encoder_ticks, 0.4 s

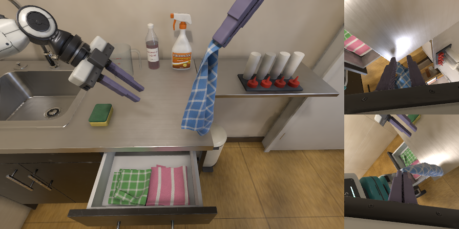R joints 101 30 -60 69 122 -109 -162, 463 -94 1258, -21 55 -81, 58 -59 -56, 2. L joints 91 48 -85 89 119 -65 -76, 534 107 1069, 10 -66 -75, 91 -25 34, 27. Torso joints 401. Base. Head 0 46. Camera 151 0 1371, 70 0 -72, 0 -100 0
3198,2385,1366,2831,3441,812,200,2,3087,2596,1079,3065,3403,1313,1182,27,401,0,0,2048,2049,2570

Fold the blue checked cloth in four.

3198,2385,1366,2832,3441,812,200,0,3033,2634,1111,3096,3478,1337,1179,30,401,0,0,2048,2049,2569
